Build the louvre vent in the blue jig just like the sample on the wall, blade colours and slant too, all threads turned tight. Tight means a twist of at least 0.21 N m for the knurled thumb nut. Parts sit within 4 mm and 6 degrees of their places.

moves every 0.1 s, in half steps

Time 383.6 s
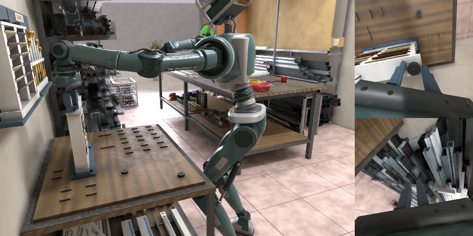C518 R442546649420558514443418510013e533510701 L399560483500600500502500400039e472520484

L500500500498382500500
L500500500500384500500
L500500500500384500500
Re500502500 L500500500498382500500e503496495
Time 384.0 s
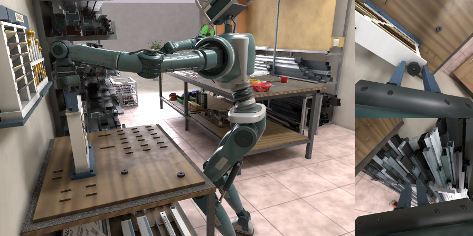C518 R442546649420558514443418510013e533510701 L399560483500600501575500434039e472521484

L500500500498384500500
L500500500498384502500
L500500500500384500500
L500500500500382500500
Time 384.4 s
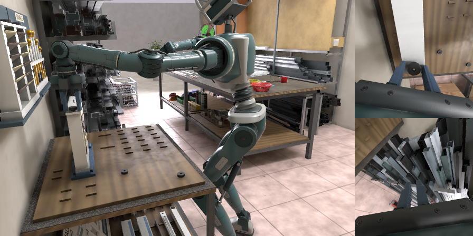C518 R442546649420558514443418510013e532510701 L399559483500600500599500512039e472520484

L500500500500382500500
L500500500498384500500
L500500500500384500500
L500500500500390500500
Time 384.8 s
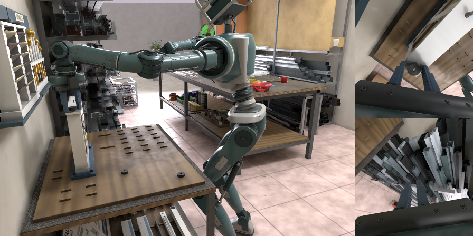C518 R442546649420558514443418510013e533510701 L399560483500600501558499581039e472521484

L500500500500402500500
L500500500500440500500
L500502500500476500500
hold
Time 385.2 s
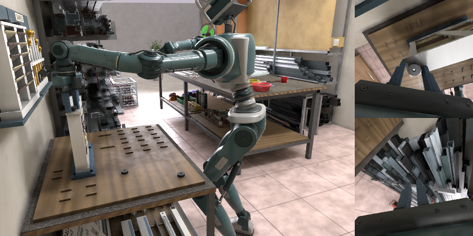C518 R442546649420558514443418510013e533510701 L399560483500600501525499597039e472521484

L500500500500500500484
hold
hold
hold
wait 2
